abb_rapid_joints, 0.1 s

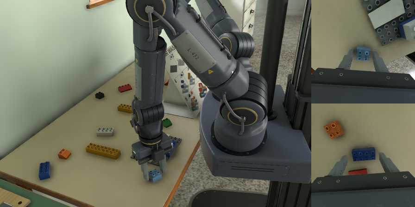R joints 43 40 7 83 -28 48 -9, 436 -516 45, 0 0 -100, -21 -98 0, 80. L joints -6 36 -13 135 -59 14 4, 309 212 24, 0 0 -100, -76 -65 0, 48. Torso joints 476. Base. Camera 141 846 639, 20 -85 -49, -98 -18 -7
T_ROB_R: MoveAbsJ [43.2,40.2,7.0,82.5,-27.7,48.0,-9.0], vmax, fine, tool0;
T_ROB_R: g_MoveTo 80.4;
T_ROB_L: MoveAbsJ [-5.6,36.3,-12.6,135.0,-58.9,14.5,3.7], vmax, fine, tool0;
T_ROB_L: g_MoveTo 48.4;
Set_torso [475.5];
Set_base [0.0,0.0,0.0];

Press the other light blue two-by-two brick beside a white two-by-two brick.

T_ROB_L: MoveAbsJ [-6.1,37.4,-13.6,134.7,-59.7,13.5,4.5], vmax, fine, tool0;
T_ROB_L: g_MoveTo 8.4;
Set_base [0.1,0.1,0.0];
